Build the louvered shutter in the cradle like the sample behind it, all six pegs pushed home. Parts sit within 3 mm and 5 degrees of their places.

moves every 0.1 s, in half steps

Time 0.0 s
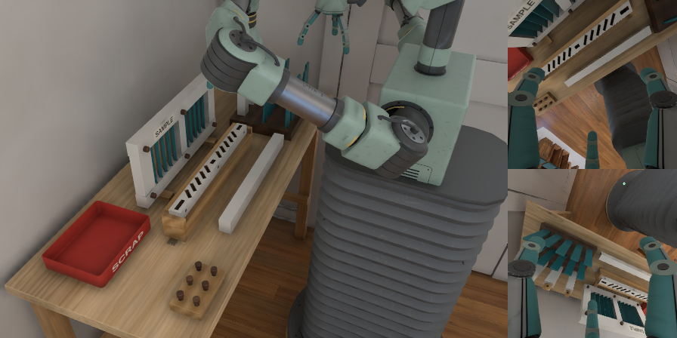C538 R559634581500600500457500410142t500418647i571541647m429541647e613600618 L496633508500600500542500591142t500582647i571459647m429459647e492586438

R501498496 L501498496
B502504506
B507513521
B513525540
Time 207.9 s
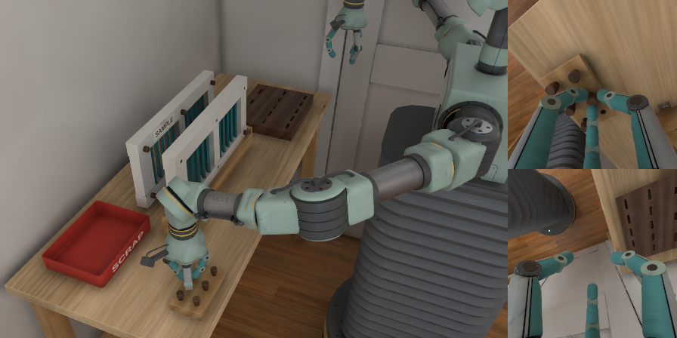C538 R575645581500600500470500595062t500461647i533519646m466520647e632600620 L466708416500600500407500537017t500517646i514492647m486492647e531632392

Lt500496501i495502500m505503500
Lt500497499i494503497m506503497
Lt500489493i484510489m517510489
Lt500480487i475515480m526515480
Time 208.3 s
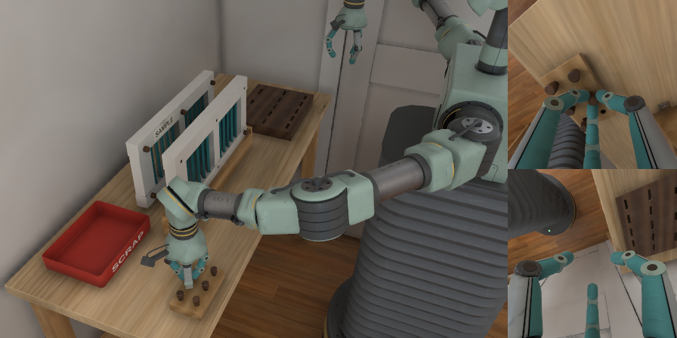C538 R575645581500600500470500595062t500461647i533519646m466520647e632600620 L466708416500600500407500537011t500515647i511494647m489494647e531632392

Lt500478486i473516478m528516478
Lt500479487i474515479m527515479
Li474515480
L502492500
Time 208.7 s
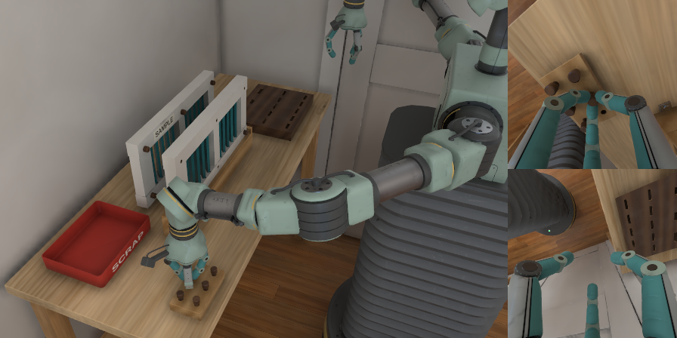C538 R575645581500600500470500595062t500461647i533519646m466520647e632600620 L466709416500600500407500537010t500513645i511494646m489494646e531632392

L502474500
L502452502
L507426511503500507500
L513414524506500513500
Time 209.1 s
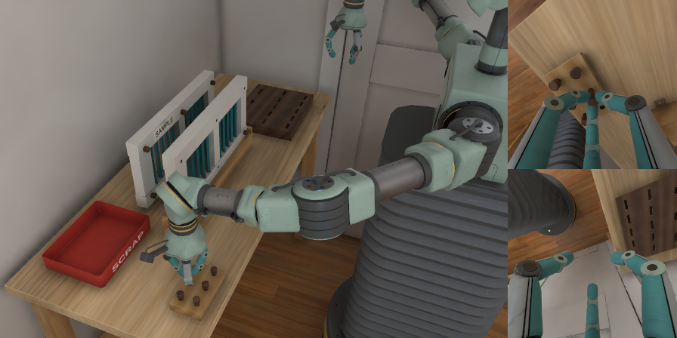C538 R575645581500600500470500595062t500461647i533519646m466520647e632600620 L466705416500600500407500537010t500513645i511494646m489494646e531630391

L527430554510500528500e531462450
L539458582516500541500
L549486610521500553500
L558500631525500564500
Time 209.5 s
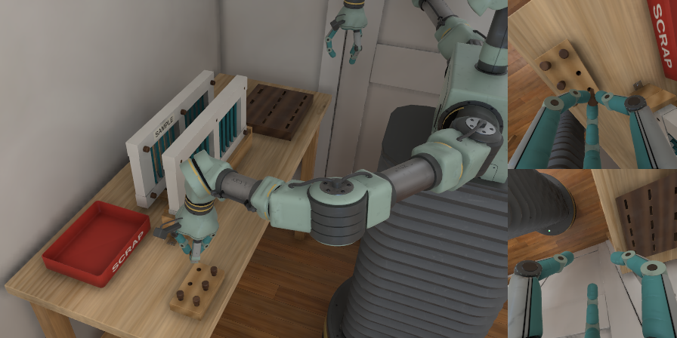C538 R575644581500600500470500595062t500461647i533519646m466520647e632600620 L470696426482598506409481536009t500513645i511494646m489494646e537625382

L562506646529500569500
L567506655530502571500
L569506657532504573500e502576502
L568508659534504575500e488600525
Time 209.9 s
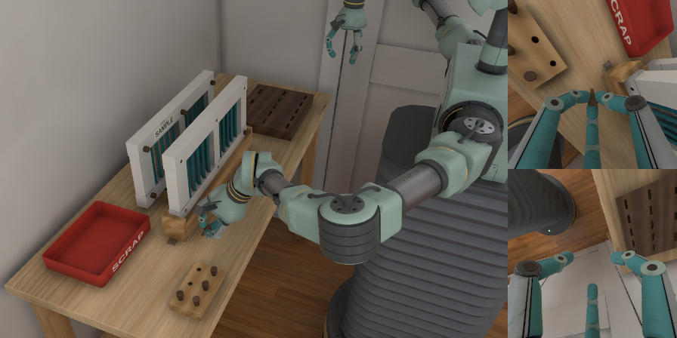C538 R575645581500600500470500595062t500461647i533519646m466520647e632600620 L477697448449584518422447531009t500513645i511494646m489494646e540630377

L568508663533502577500e475622551
L566508665535502580500
L567506669537502580500
L567506669537502582500
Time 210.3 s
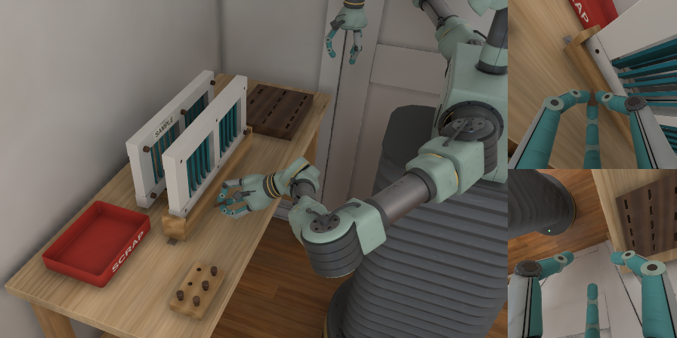C538 R575645581500600500470500595062t500461647i533519646m466520647e632600620 L485699469425560528445420524009t500513645i511494646m489494646e536649387

L563508667537500582500
L554512661535500578500
L536516648530500571500t500480488m526516479e516636656
L506518618523500552500e510584629
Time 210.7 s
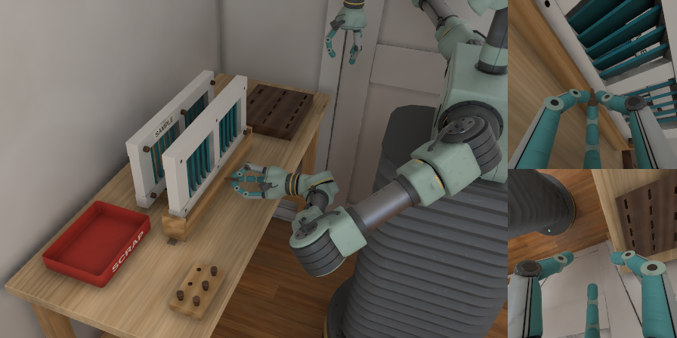C538 R575645581500600500470500595062t500461647i533519646m466520647e632600620 L493700497408515536486401506009t500513645i511494646m489494646e536674408

L480516582514500532500
L473510545
L479506519
hold
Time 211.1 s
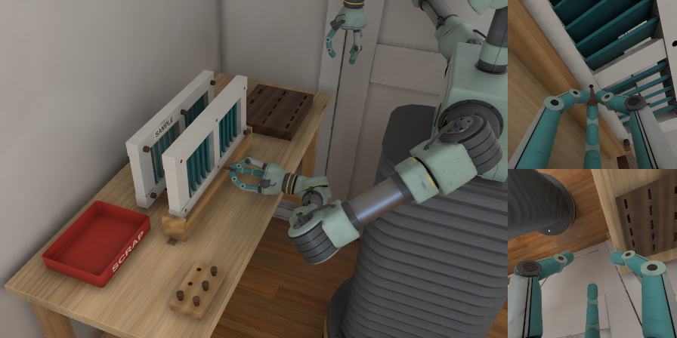C538 R575645581500600500470500595062t500461647i533519646m466520647e632600620 L491702507407500536500400500009t500513645i511494646m489494646e536679420

hold
hold
hold
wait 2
L496498499501502504500
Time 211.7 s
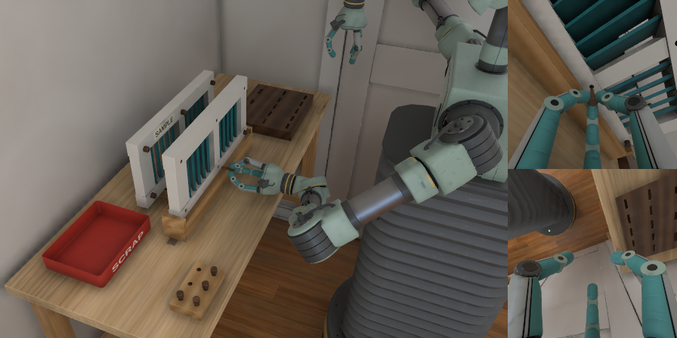C538 R575645581500600500470500595062t500461647i533519646m466520647e632600620 L490702508407500536500400500009t500513645i511494646m489494646e536679420

L492500499501502506500
L490500501503504508500
L490502501
L488500502503502505500
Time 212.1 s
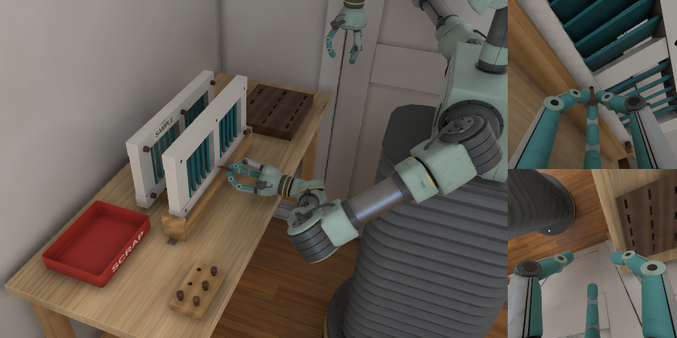C538 R575645581500600500470500595062t500461647i533519646m466520647e632600620 L488703508408496538503400499009t500513645i511494646m489494646e536679420

L488500502
L487496504
L488496502
L487496504
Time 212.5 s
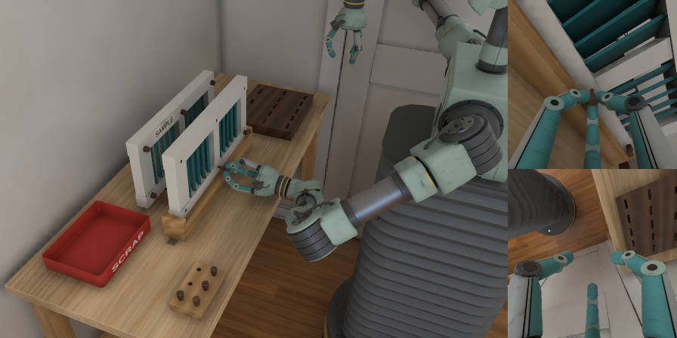C538 R575645581500600500470500595062t500461647i533519646m466520647e632600620 L486703509408495538504400498009t500513645i511494646m489494646e536679421

L487496504
L487498504
L488498502
L488498502
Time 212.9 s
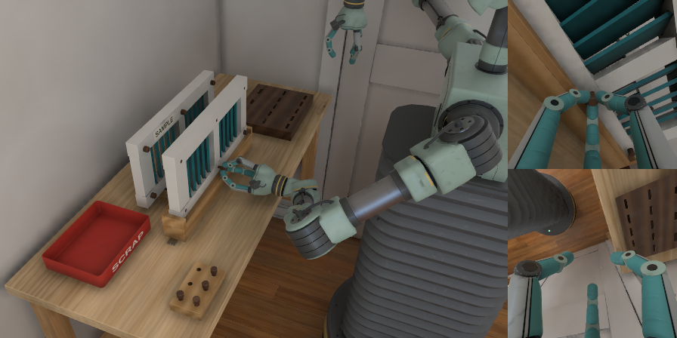C538 R575645581500600500470500595062t500461647i533519646m466520647e632600620 L484703509408495538504400498009t500513645i511494646m489494646e535678422

L490496503
hold
hold
L500498500i475515481m526517479
hold
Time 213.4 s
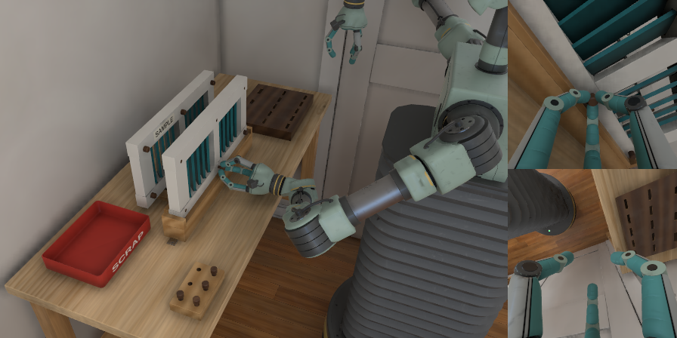C538 R575645581500600500470500595062t500461647i533519646m466520647e632600620 L483703510408495538504400498009t500514645i511494646m489494646e535678423

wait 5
L502498500
hold
hold
Li476514482m525516480
Lt500490495i487507493m513508492
Lt500501500i500500501m500500501
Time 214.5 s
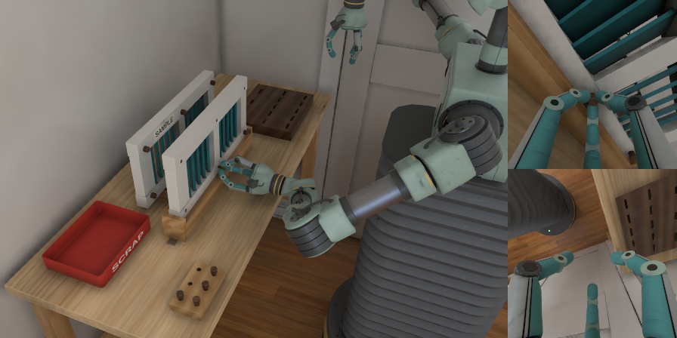C538 R575645581500600500470500595062t500461647i533519646m466520647e632600620 L483703510408495538504400498010t500514645i511495646m489494646e535678423

Lt500501500i501499500m499499500
Lt500502500i502498500m498498500
Lt500503499i503498499m497498499
Li503498500
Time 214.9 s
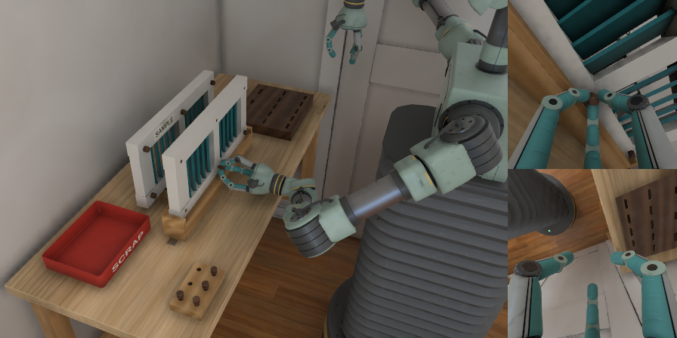C538 R575645581500600500470500595062t500461647i533519646m466520647e632600620 L483703510408495538504400498015t500518646i513494646m487494646e535678423

Li503497500m497498500
Lt500499500m497497501
Li503497501m497497501
Li503497501m497497501
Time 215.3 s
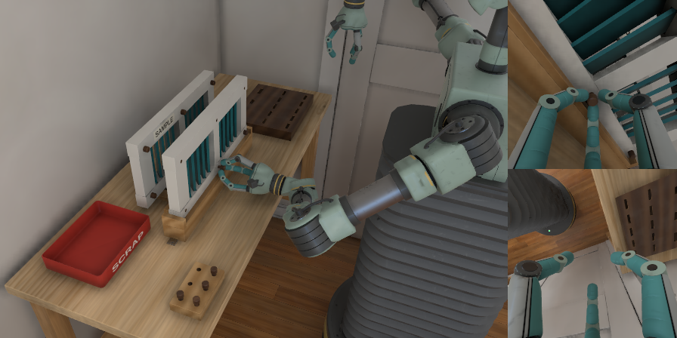C538 R575645581500600500470500595062t500461647i533519646m466520647e632600620 L483703510408495538504400498018t500518645i515493645m485493645e535678423

Li503497501m497497501
L503498496i502496501m497497501
L507498495
L511498492498500498500m498497501
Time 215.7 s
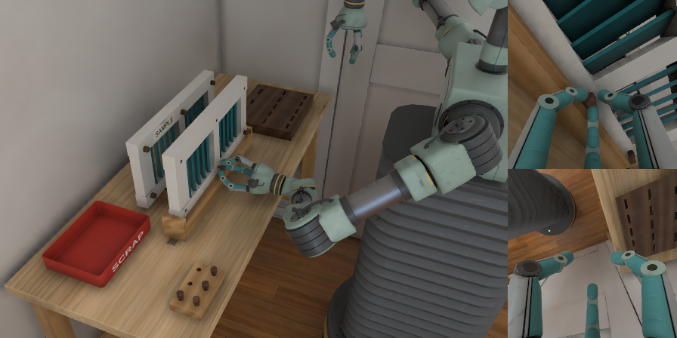C538 R575645581500600500470500595062t500461647i533519646m466520647e632600620 L483702510408495538504400498020t500518645i516492645m484492646e535678423

L520498491497500495500m499497501
L526496488495498493500i501497501
L526496490i501498501m500498501
Lt500501500i501500500m499500500
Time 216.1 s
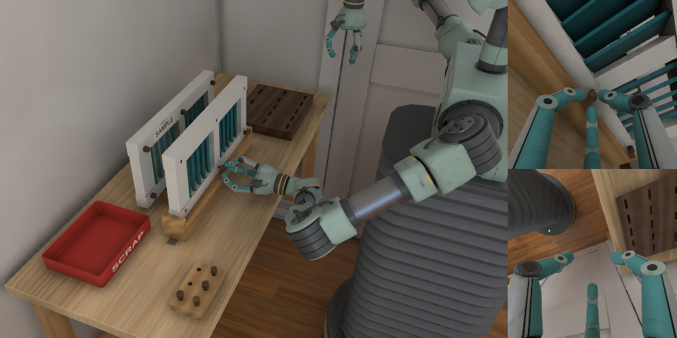C538 R575645581500600500470500595062t500461647i533519646m466520647e632600620 L486703509407498538502400500022t500518645i516489646m483490647e535678421

Lt500502501i501501500
L505496497m501501500
Lt500497501i497502500m504503500
hold
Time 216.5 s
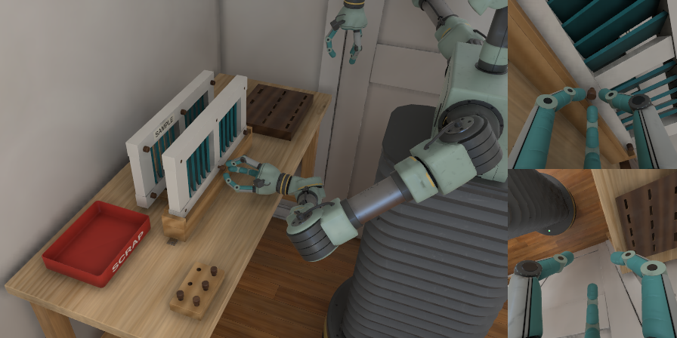C538 R575645581500600500470500595062t500461647i533519646m466520647e632600620 L487702508407499537501400500022t500519646i517490646m483490647e536678421

Lt500496500i496502500m505503500
Lt500495500i496502500m505502500
Lt500495500i496502500m505502500
Lt500495500i496502500m505503500
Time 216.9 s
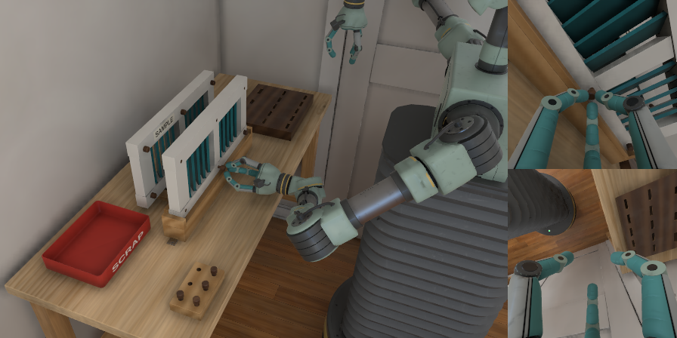C538 R575645581500600500470500595062t500461647i533519646m466520647e632600620 L487702508407499537501400500011t500513647i512493646m489493647e536678421

Lt500495500i496502500m505503500
Lt500495500i496502500m505503500
Lt500495500i496503500m505503499
Lt500496500i496503500
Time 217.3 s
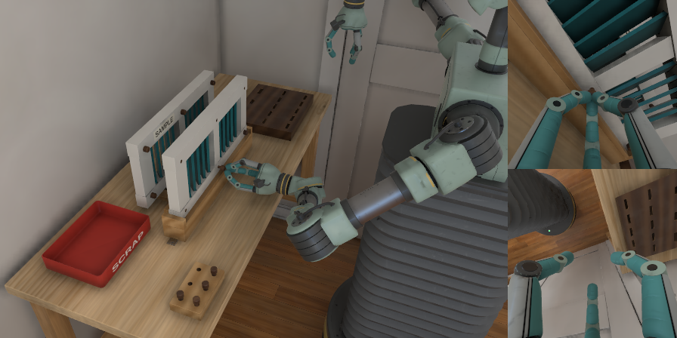C538 R575645581500600500470500595062t500461647i533519646m466520647e632600620 L487702508407499537501400500001t500508647i508495647m493496648e536678421

L498498500i495503500m503502499
L492498503t500496498i496502498m505504497
L485498506t500494497i494503496m508505496
L481496507500500498500
